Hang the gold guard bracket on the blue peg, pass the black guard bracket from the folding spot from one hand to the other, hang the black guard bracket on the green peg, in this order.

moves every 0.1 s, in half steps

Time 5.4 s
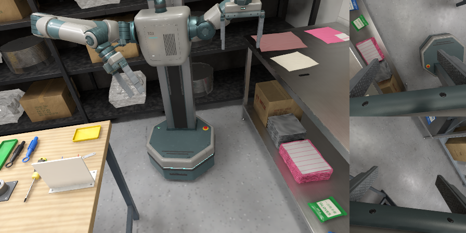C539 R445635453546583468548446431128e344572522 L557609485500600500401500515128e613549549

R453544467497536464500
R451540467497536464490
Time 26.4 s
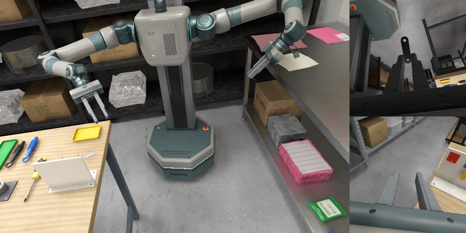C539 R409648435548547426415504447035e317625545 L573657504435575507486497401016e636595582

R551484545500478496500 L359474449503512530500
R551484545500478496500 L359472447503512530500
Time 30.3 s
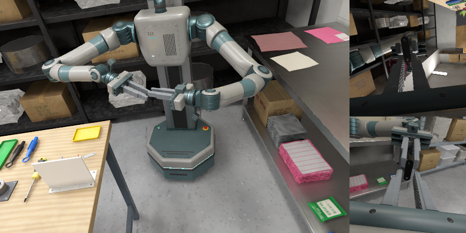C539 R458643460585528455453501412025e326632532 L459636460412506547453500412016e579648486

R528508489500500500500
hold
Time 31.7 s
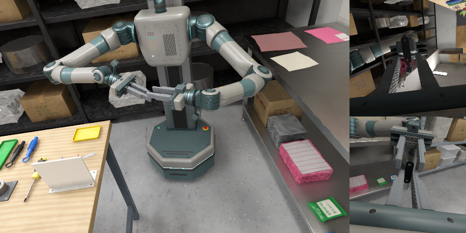C539 R461644459585528456454501411016e329633528 L459636460412506547453500412042e579648485

R472490515 L526496489
R450490515502504502500 L548494475500500500512
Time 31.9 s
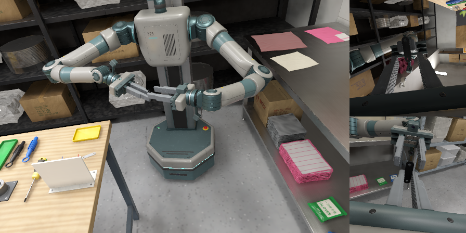C539 R458643459585528455453501412016e328632530 L461636458412506547453500412053e580648486

R428494503504512504500 L567492465
R410506480508520506500 L579492460498500500511e520480504
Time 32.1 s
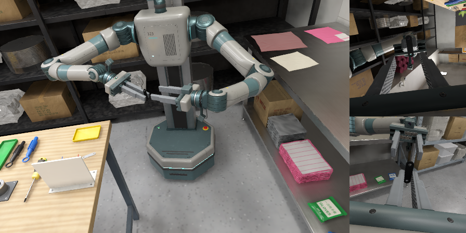C539 R452643460583529453450501413016e324631534 L466635456412506547453500412064e582647486

R393518458510528508500 L585492458
R379524440512534510500e471482545 L581494460500500500506
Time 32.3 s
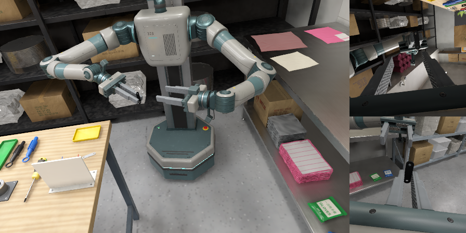C539 R444644456579533448444503417016e322629538 L473635452412506546454500411071e584646487

R371528431512538512500e475482540 L569494467
R369528427512540512500 L548494477
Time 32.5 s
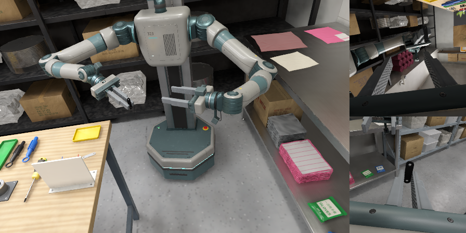C539 R434647450572537441436503423016e319628542 L478635449412506546454500411071e585645488

R367528427510540512500
R367526425508540510500
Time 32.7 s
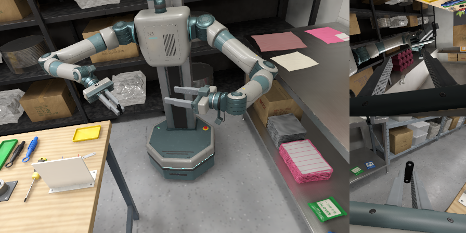C539 R423649444564541435428503431016e318627544 L481635448412506546453500411071e586644488

R367526425506542510500
R365524425504542508500
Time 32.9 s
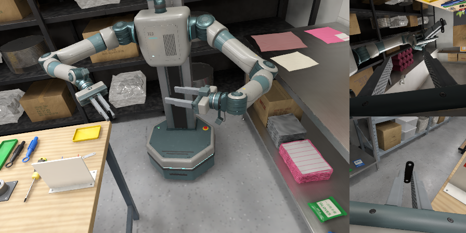C539 R413651438556544429421503439016e317628546 L481634448412506546453500411071e586644488

R365524425502542508500e496508512
R367522425500542506500e502510502
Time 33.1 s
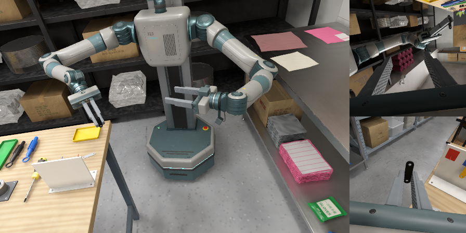C539 R403654432547545424414502448016e316628548 L481634448412506546453500411071e586644488

R369520423500542504500e504510496
R369520423500542504500
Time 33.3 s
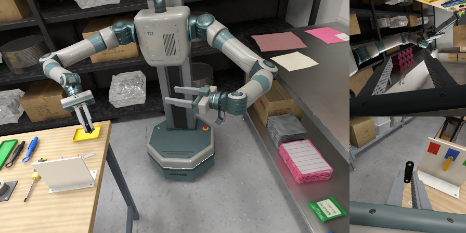C539 R392655425538546419409501458016e316629548 L481634448412506546453500411071e586644488

R369520423498544502500
R369520425498544502500
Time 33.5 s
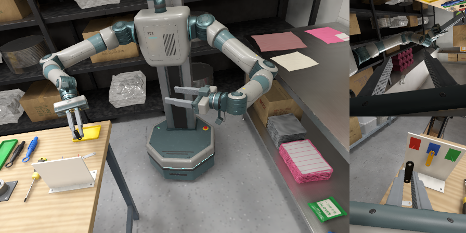C539 R382657419528546416405500469016e316630547 L481635448412506546453500411071e586644488

R371518425496542500500
R385518430496538500500
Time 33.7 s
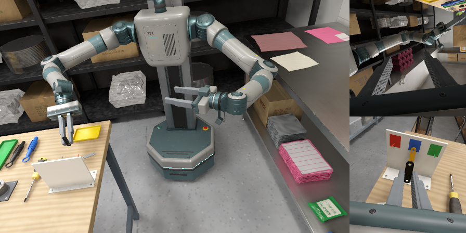C539 R372659413518545413402500480016e317632546 L481635448412506546453500411071e586644488

R411516434496530500500e521518466
R443514439496522500500 L502498502
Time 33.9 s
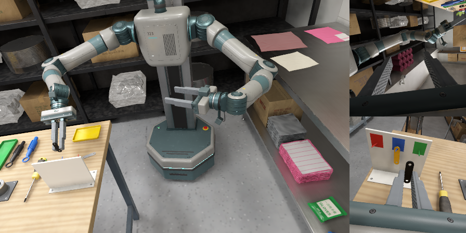C539 R365660407511545411401500488016e319634544 L481635448412506546453500411071e586644488

R469512441
R487512444
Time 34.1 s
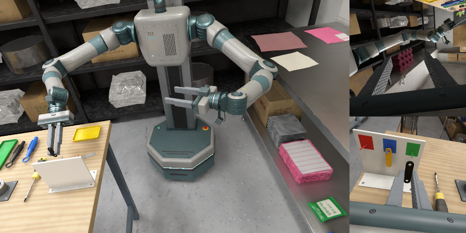C539 R362662403508544411400500491016e321635541 L481635448412506546453500411071e586644488

R497512446
R503510456500502500500
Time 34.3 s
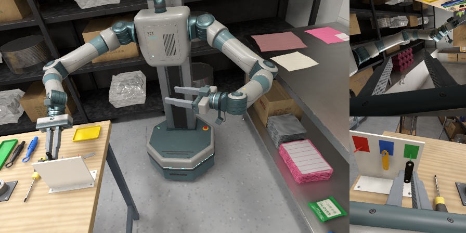C539 R362662399508544410400500491016e323636538 L481635448412506546453500411071e586644488

hold
hold
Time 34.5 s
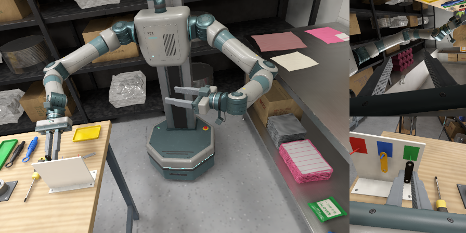C539 R362663396507544410400500492016e325636535 L481635448412506547453500412071e586644488

hold
hold
hold
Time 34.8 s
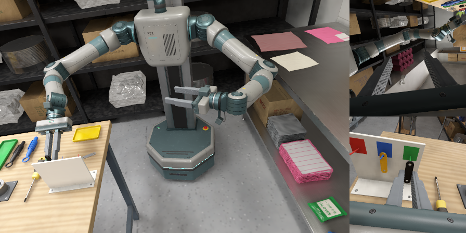C539 R362663396507544410400500492016e325636535 L481634448412506546453500412071e586644488

hold
R502498498
R500500496
